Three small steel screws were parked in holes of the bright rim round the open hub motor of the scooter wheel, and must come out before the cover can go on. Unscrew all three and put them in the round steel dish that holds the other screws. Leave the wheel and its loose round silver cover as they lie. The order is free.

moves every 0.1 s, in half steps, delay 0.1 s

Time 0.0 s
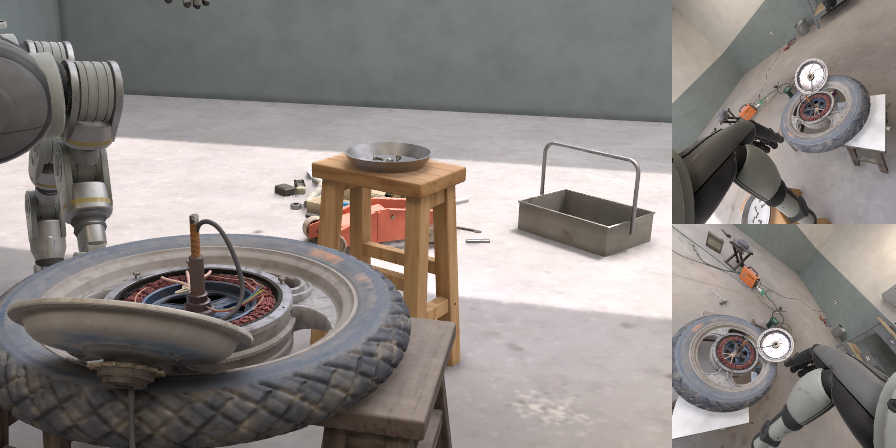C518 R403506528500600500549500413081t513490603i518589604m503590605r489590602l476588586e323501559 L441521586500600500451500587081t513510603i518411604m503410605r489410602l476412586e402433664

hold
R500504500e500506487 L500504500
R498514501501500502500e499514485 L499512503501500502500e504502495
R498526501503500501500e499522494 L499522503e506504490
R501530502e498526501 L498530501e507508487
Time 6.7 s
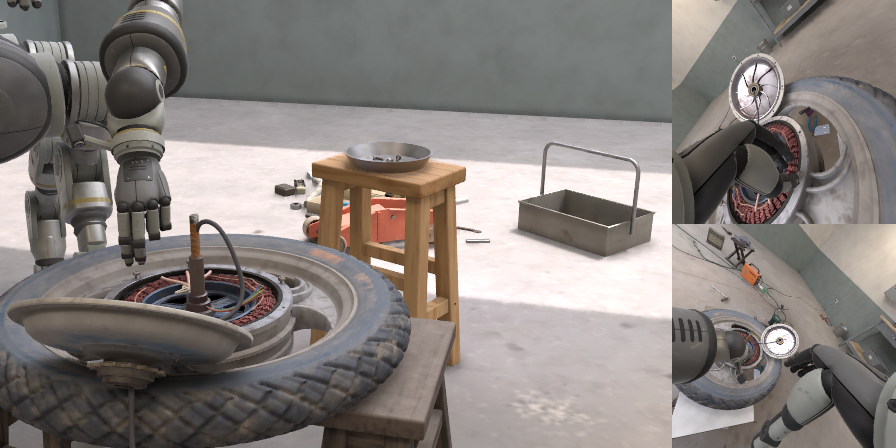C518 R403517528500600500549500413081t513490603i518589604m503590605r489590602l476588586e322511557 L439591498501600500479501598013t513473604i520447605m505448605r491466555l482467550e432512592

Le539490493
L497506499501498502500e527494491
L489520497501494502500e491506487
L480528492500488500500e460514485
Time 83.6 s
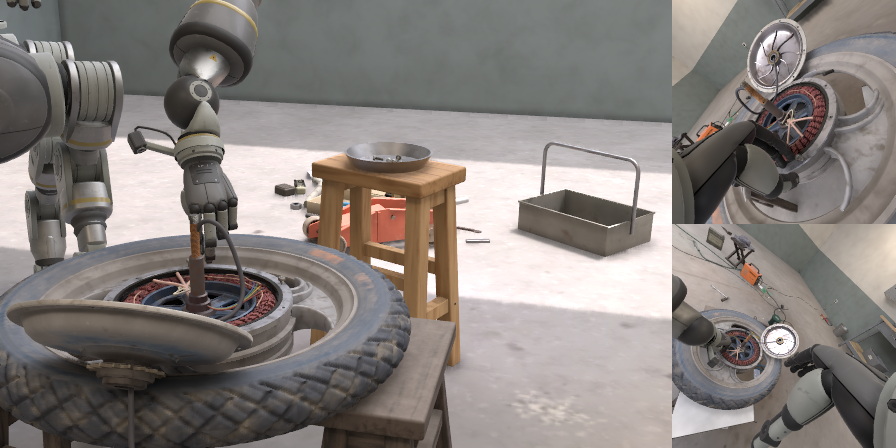C518 R403517528500600500549500413081t513490603i518589604m503590605r489590602l476588586e322510557 L458595511500600500469500595013t513473604i520447606m505448605r492466556l482467550e464497588

L455500478
L453498504
L467500524t505496500
L522500534
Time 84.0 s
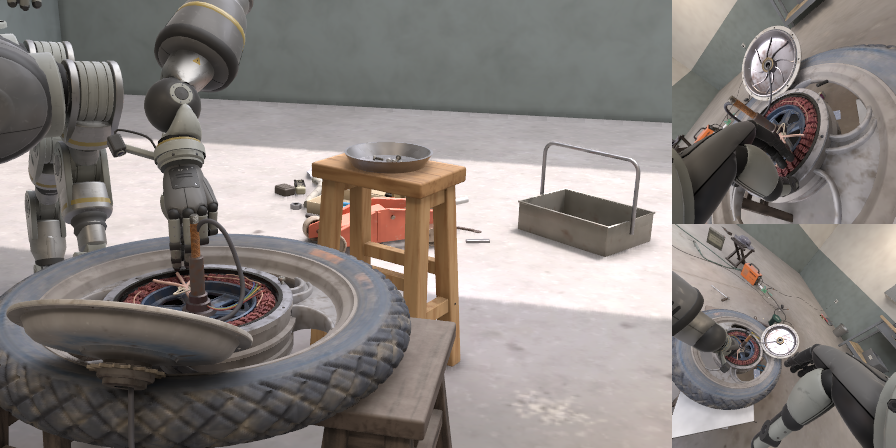C518 R403517528500600500549500413081t513490603i518589604m503590605r489590602l476588586e322511558 L450595507500600500469500595015t512475604i520448605m505448605r492466556l482467550e462499585

L559500526t500499500
L552502500
L517502473
L477498465e495508469
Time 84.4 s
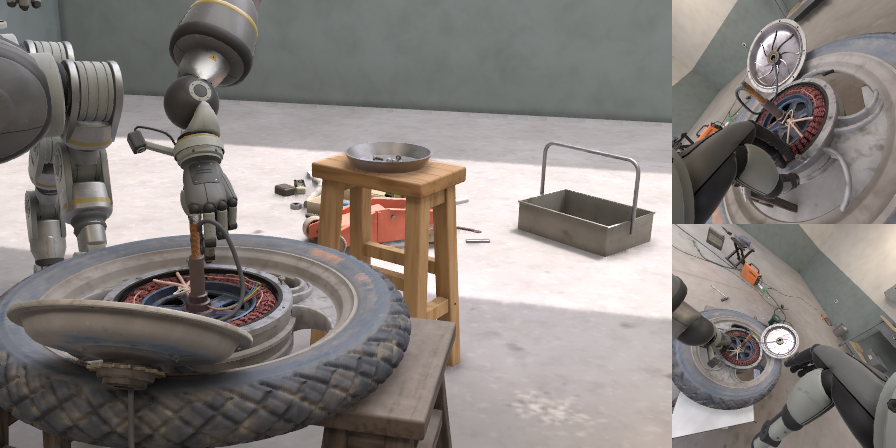C518 R403517528500600500549500413081t513490603i518589604m503590605r489590602l476588586e322511558 L458595511500600500469500595014t513474604i520447606m505448605r492466556l482467550e464497588

L455500478
L453500504
L466500525t506496500
L522500534t502498500
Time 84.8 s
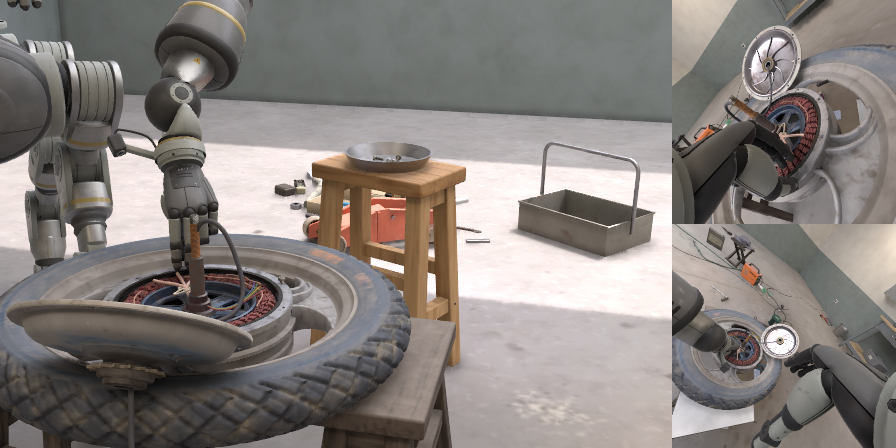C518 R403517528500600500549500413081t513490603i518589604m503590605r489590602l476588586e322510558 L450595507500600500469500595015t511475605i520448605m505448605r492466556l482467550e462499585

L560500525
L552502500
L517502473
L477498465
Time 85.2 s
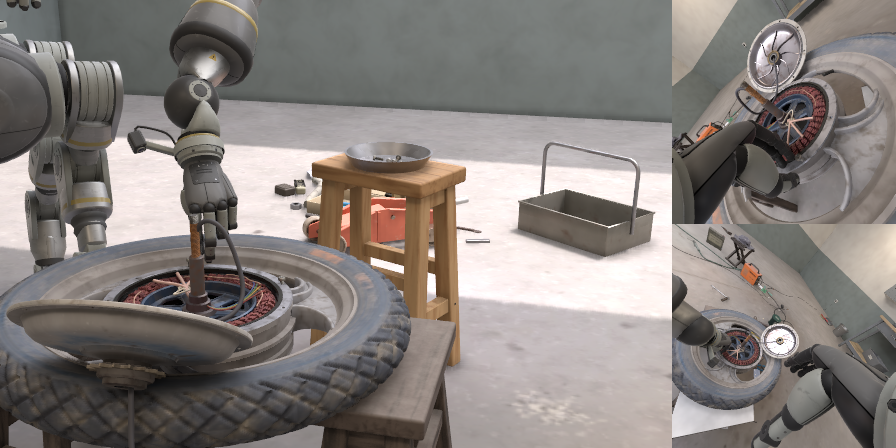C518 R403517528500600500549500413081t513490603i518589604m503590605r489590602l476588586e322510558 L458595511500600500469500595014t513473605i520447606m505448605r492466556l482467550e465497588

L455498478e489512483
L453500504t501500500
L466500522t506497500
L520500535t502499500
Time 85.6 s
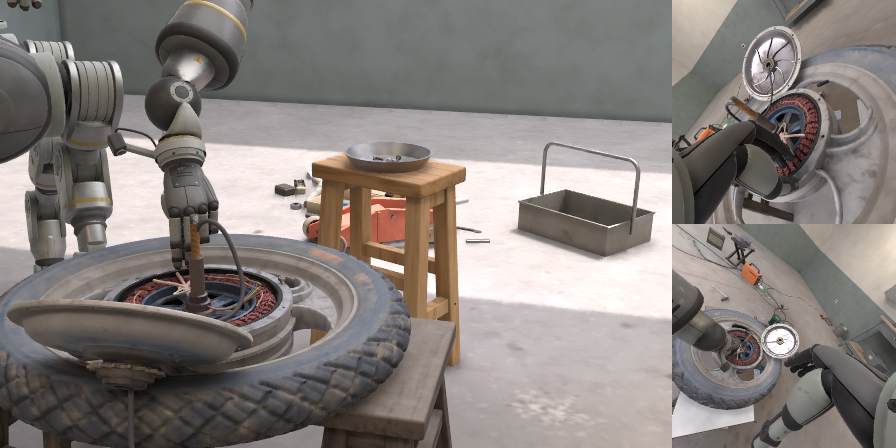C518 R403517528500600500549500413081t513490603i518589604m503590605r489590602l476588586e322511558 L450595507500600500469500595015t511475605i520448605m505448605r492466556l482467550e463499585

L560500525
L552502500
L516502471t499500500
L477500465
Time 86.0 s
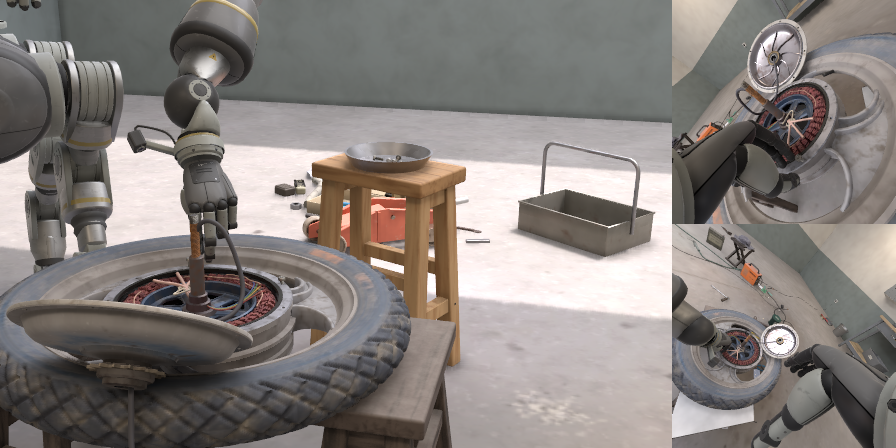C518 R403517528500600500549500413081t513490603i518589604m503590605r489590602l476588586e322511558 L458595511500600500469500595014t513474605i520447606m505448605r492466556l482467550e465497588

L453500479e486512482
L454500506t502499500
L469500523t507496500
L520500535t502498500
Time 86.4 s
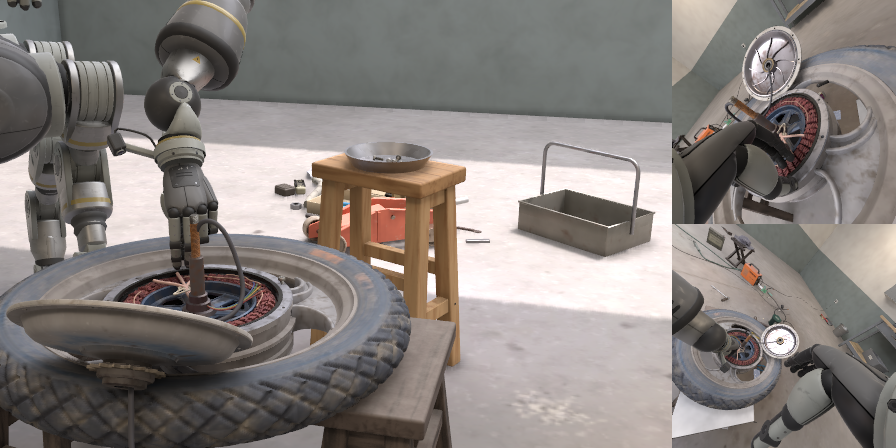C518 R403517528500600500549500413081t513490603i518589604m503590605r489590602l476588586e322510558 L450595507500600500469500595015t511475605i520448605m505448605r492466556l482467550e463499585

L560498528
L556502520
L525502509
hold
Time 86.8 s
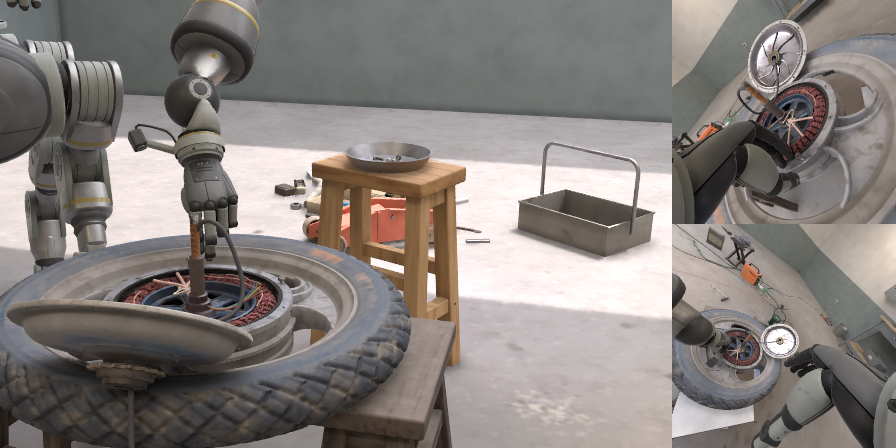C518 R403517528500600500549500413081t513490603i518589604m503590605r489590602l476588586e322510558 L458595513500600500469500595014t513473605i520447606m505448606r492466556l482467550e465496589

hold
hold
L499500480
L493500461
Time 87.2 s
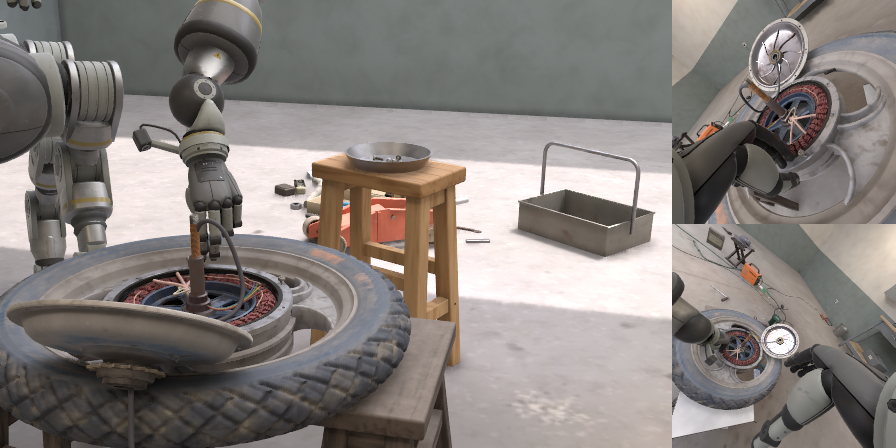C518 R403517528500600500549500413081t513490603i518589604m503590605r489590602l476588586e322510558 L458595512500600500469500595013t513473605i520448605m505448605r492466556l482467550e466496590

L472500463
L453500479e486512482
L453498504
L465500523t507498500
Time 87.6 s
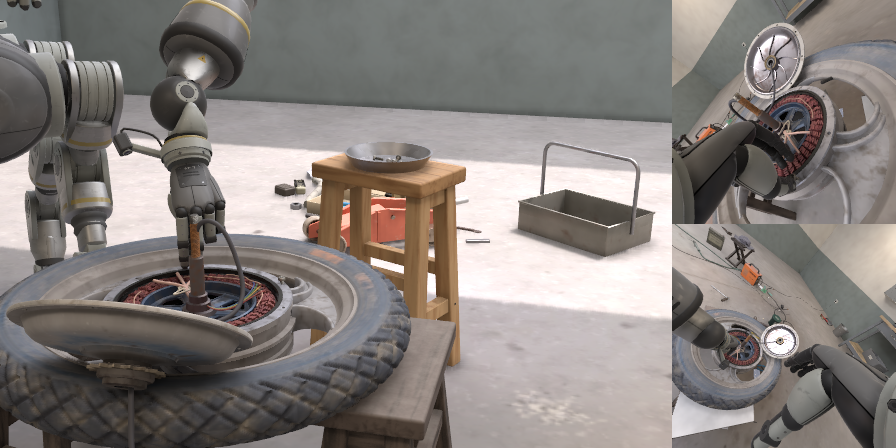C518 R403517528500600500549500413081t513490603i518589604m503590605r489590602l476588586e322510558 L452595506500600500469500595016t508476605i520448605m505448605r492466556l482467550e464498584

L519500533
L559500526
L552502500
L516502471
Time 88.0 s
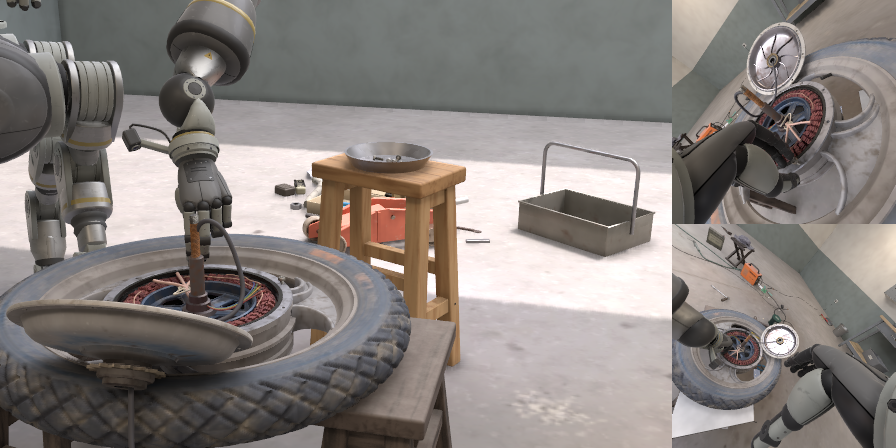C518 R403517528500600500549500413081t513490603i518589604m503590605r489590602l476588586e322510558 L457595511500600500469500595014t513474605i520446606m505447606r492466556l482467550e465497589

L477498465
L453498479
L453500504e488508504
L469500523
